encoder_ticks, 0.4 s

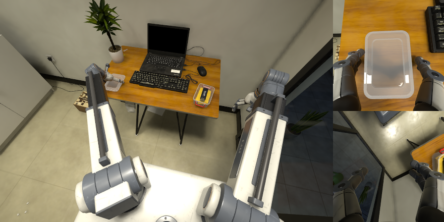R joints 15 98 53 0 -98 -75, 504 -289 160, 0 -1 -100, 49 87 -1, 95, tips 0 -56 146, 12 56 147, -12 56 146. L joints 38 80 233 25 -54 37, 697 565 26, 56 0 -83, -7 -100 -5, 117, tips 0 69 145, 12 -61 149, -12 -70 146. Torso joints 583. Camera 30 16 791, 53 12 -84, 22 -97 0
2214,3158,53,2044,938,1194,95,0,-56,146,12,56,147,-12,56,146,2477,2958,233,2332,1433,2474,117,0,69,145,12,-61,149,-12,-70,146,583

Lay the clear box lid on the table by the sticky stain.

2214,3158,53,2044,939,1194,95,0,-56,146,12,55,147,-12,56,146,2499,3017,198,2325,1371,2480,126,0,76,145,12,-74,147,-12,-75,146,583
